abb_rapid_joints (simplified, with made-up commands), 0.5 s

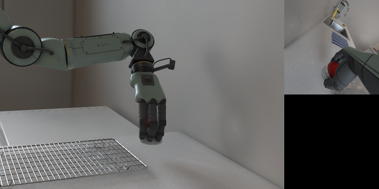R joints 44 42 56 -37 -104 97, 454 -528 983, 0 -1 -100, -84 -54 0, 54, tips 20 19 148, 28 92 150, 5 92 150, -16 86 146. Torso joints 766. Camera -576 -879 1300, 92 35 -19, 36 -93 5
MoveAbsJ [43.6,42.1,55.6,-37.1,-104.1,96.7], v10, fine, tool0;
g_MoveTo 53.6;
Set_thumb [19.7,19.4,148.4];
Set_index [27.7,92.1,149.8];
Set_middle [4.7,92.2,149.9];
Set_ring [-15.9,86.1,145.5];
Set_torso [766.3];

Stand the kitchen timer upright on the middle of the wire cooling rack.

MoveAbsJ [43.0,27.2,83.0,-39.5,-110.8,83.6], v300, fine, tool0;
g_MoveTo 39.2;
Set_thumb [21.5,44.1,143.5];
Set_index [27.2,76.9,146.9];
Set_middle [5.0,82.4,147.8];
Set_ring [-15.9,86.6,145.5];
